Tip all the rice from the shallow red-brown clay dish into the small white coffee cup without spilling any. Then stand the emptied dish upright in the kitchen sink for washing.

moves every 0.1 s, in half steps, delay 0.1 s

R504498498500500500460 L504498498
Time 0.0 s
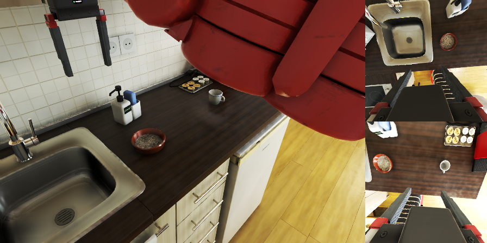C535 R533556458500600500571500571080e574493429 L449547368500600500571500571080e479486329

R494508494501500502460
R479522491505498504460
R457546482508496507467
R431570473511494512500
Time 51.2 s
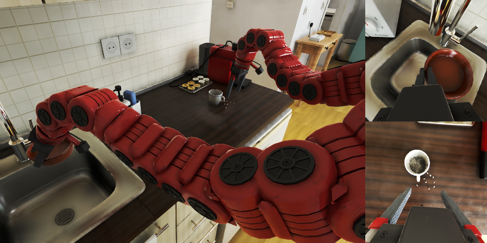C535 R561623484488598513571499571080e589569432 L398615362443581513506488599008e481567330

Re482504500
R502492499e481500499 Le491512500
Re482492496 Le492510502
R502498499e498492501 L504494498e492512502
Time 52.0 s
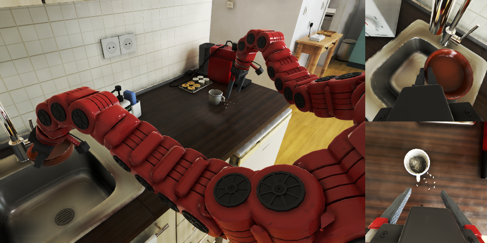C535 R562623484488599512571500571080e590570434 L398616362443581513506488599008e480571330

Re486498499 L504496498e494506501
R501498497e485498497 Le494506501
Re486500496 Le494508501
Re485500497 Le493506499
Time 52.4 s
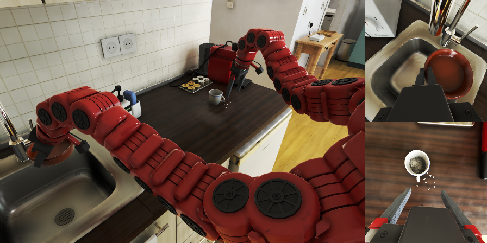C535 R561623484488598513571500571080e589570433 L398615362443581513506488599008e480573330

Re510496506 L502496499
R502498499e485498497 Le493504499
Re519496510 L501496497
Re485498497 Le494506501
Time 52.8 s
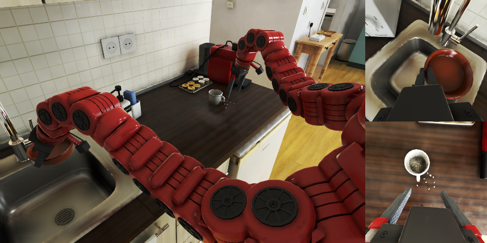C535 R561623484488598512571500571080e588570433 L398615362443581513506488599008e479574330

Re525498514
Re486498496 Le494504501
Re534498518
Re489500497 Le496500500
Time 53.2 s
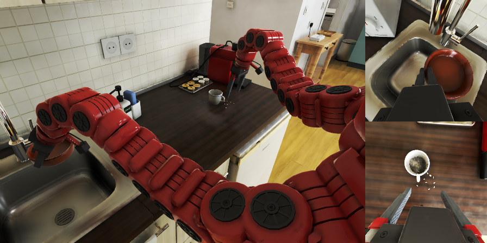C535 R561623485488598512571500571080e587570432 L398616362443581513506488599008e479575330

Re541500521
Re490500498 Le496500500
Re543502522
Re546502523
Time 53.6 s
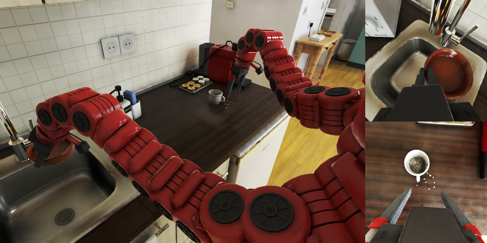C535 R561623485488598512571500571080e586570432 L398616362443581513506488599008e479575330

Re546502523
Re547502525
Re549502524
Re549502524
Re549502524
Re549502524
Re549502524
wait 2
R502516499495500496500e477494503
R502538499491500491500e457486505
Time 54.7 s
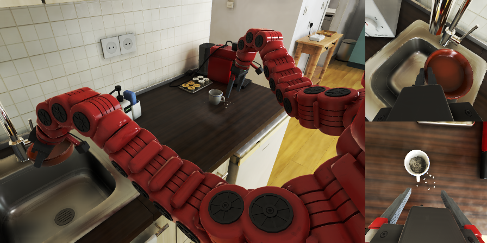C535 R561623485488598512571500571080e586570432 L398616362443581513506488599008e479575330

R501560497486500487500e438474510
R501572493482500483500e439466521
R501568493484498483500e451464526
R502554492488498486500e465464528
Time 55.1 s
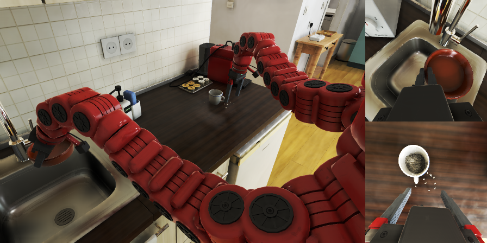C535 R561631485493600505571501570080e579567433 L398616362443581513506488599008e479575330

R505536493e478474518
R504522495 L504496498
hold
hold
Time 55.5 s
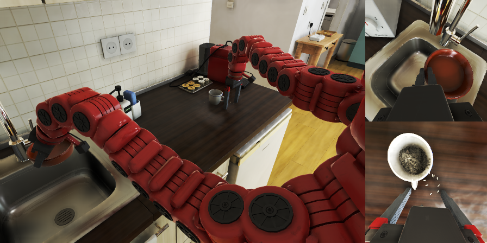C535 R561639484499600500571501571080e575562437 L398616362443581513506488599008e479575330

hold
hold
R502500499500500500460
R502500499500500500460
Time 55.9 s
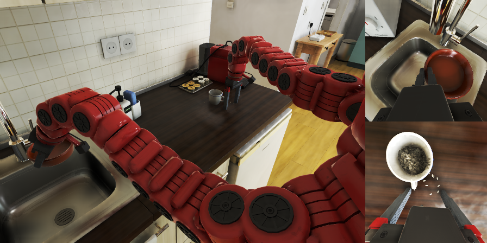C535 R561639484500600500571500571080e574562437 L398616362443581513506488599008e479575330

R504500498500500500460
hold
R503500496500498500460
R500500496500498500462
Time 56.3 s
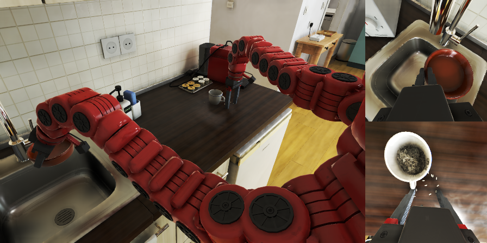C535 R562639485500600500571500570050e575562437 L398616362443581513506488599008e479575330

R501500497
hold
hold
hold
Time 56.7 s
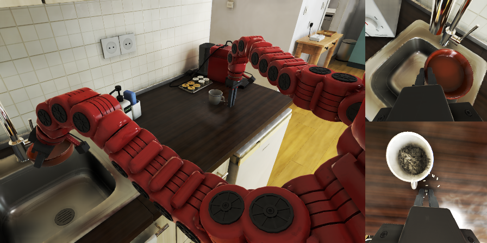C535 R561639484500600500570500571012e574562437 L398616362443581513506488599008e479575330

R501500497500500500495
hold
hold
hold
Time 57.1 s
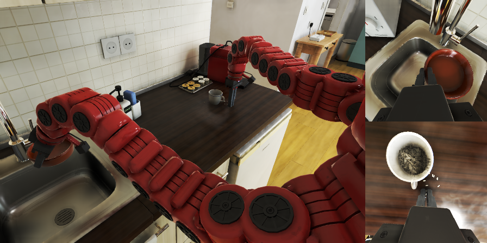C535 R561639484500600500570500571005e574562437 L398616362443581513506488599008e479575330

hold
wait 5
R502500499500500500504
hold
R502500499500500500504
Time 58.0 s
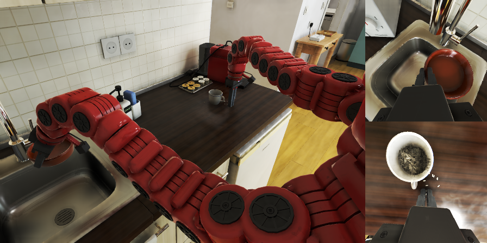C535 R561639484500600500570500571005e574562437 L398616362443581513506488599008e479575330

hold
hold
hold
hold
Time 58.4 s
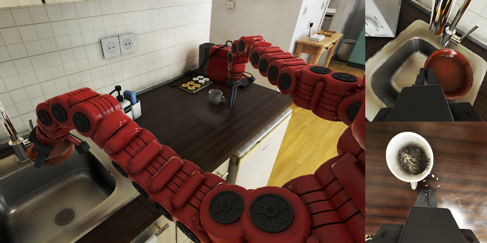C535 R561639484500600500570500571008e574562437 L398616362443581513506488599008e479575330

R501500497501500502503
R501500497501500502503
R501500497500500500503
R504500498500500500496
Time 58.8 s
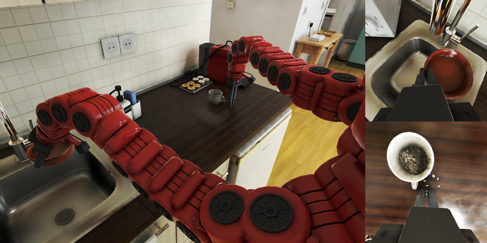C535 R561639484500600500570500571011e574562437 L398616362443581513506488599008e479575330

hold
R504500498
hold
R504498498
R504496498
R504488498501500502500
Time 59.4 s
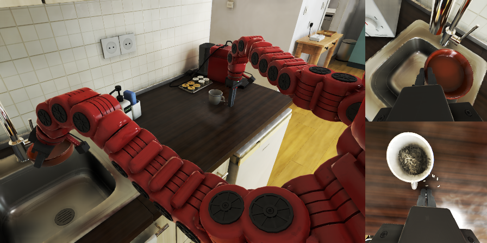C535 R561639484500600500570500571003e574562437 L398616362443581513506488599008e479575330

R504478498505500504500
R501472497506502506500
R501468497509502509500
R501474497
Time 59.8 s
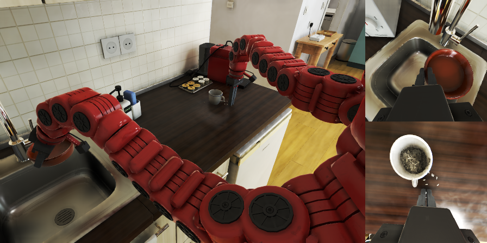C535 R561637484498600502571500571003e575561435 L398616362443581513506488599008e479575330

R502482499506500506500
R504492498
hold
hold
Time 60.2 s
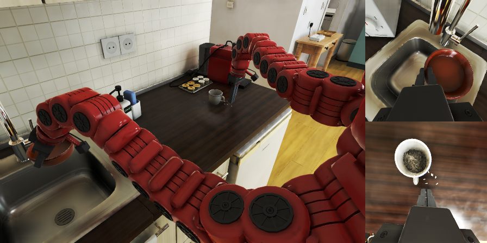C535 R561634484494600505571501571003e575561432 L398616362443581513506488599008e479575330

hold
hold
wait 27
R496480500503504501500
R487462505505506504500
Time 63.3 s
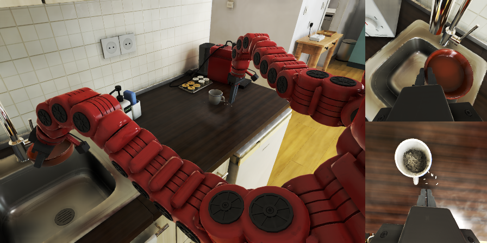C535 R561634484494600505571501571003e575561432 L398616362443581513506488599008e479575330

R475440509508510507500
R465428514511512508500
R450434522512512510500
R435450528511510508500
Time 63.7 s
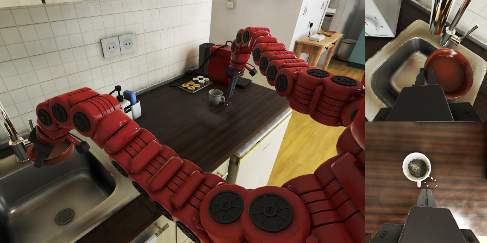C535 R557625486491599510574500567003e574557431 L398616362443581513506488599008e479575330

R430474530509506509500
R430494530508502507500
R448508521
R468516512505500504500
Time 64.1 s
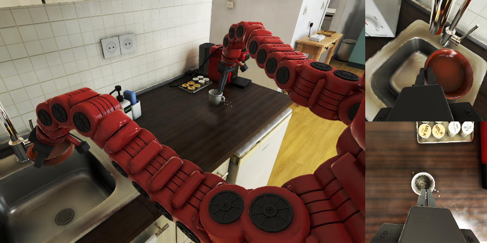C535 R546622491488598514577500564003e570552433 L398616362443581513506488599008e479575330

R487514505
R497510499501500502515
hold
R502500499
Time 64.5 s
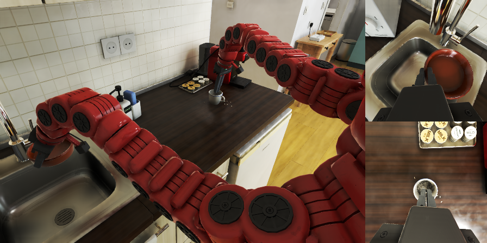C535 R543624492487598516577500564003e569552434 L398616362443581513506488599008e479575330

hold
hold
R503498496
hold
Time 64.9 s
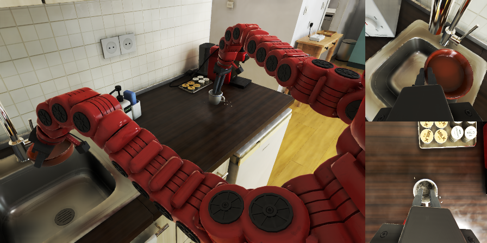C535 R543624493487598516577500564018e569552435 L398616362443581513506488599008e479575330

hold
hold
R507486501500502500488
R514478506500508500500e507504510 Le499498498
R533476514500518500500e517508516 Le497500499
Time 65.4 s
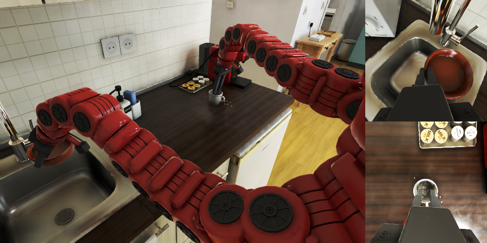C535 R543624492487598516577500564018e569552434 L398616362443581513506488599008e479575330

R552486525498530501500e527502524 Le496500500
R563494534498540501500
R567506537497544499500
R555528527497540499500
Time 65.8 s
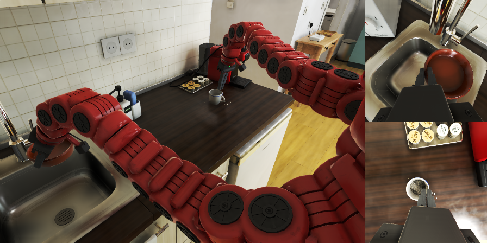C535 R549622496489598517585500553002e572553437 L398616362443581513506488599008e479576330

R537550514497534499500
R521570500497526499500
R506576494497520499500
R503564494500514500500
